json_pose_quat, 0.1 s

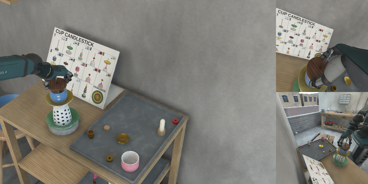R 454 369 252, -10 32 -94, 96 28 0, 74, tips 15 3 125, 22 91 126, 4 92 125. Base. Camera 332 -766 1121, 31 70 -64, 92 -38 3
{"arm": {"position": [0.454, 0.369, 0.252], "rotation": [0.135, -0.592, -0.788, -0.099], "gripper": 0.074, "thumb": [0.015, 0.003, 0.125], "index": [0.022, 0.091, 0.126], "middle": [0.004, 0.092, 0.125]}, "base": [0.000, 0.000, 0.000]}

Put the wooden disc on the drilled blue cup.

{"arm": {"position": [0.454, 0.368, 0.232], "gripper": 0.059, "thumb": [0.016, 0.020, 0.124], "index": [0.020, 0.080, 0.126], "middle": [0.004, 0.084, 0.125]}}
